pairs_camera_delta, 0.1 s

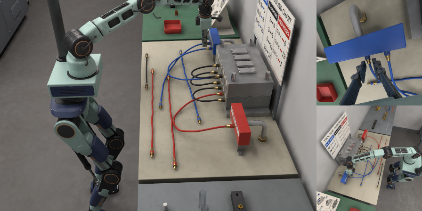R 262 -363 2085, 8 64 76, 3 76 -64, 23. Base. Camera 1095, -3 -79 -61

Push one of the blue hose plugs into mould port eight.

position x=-5 y=-12 z=-19 rotation rx=+0.1 ry=+3.5 rz=+2.7
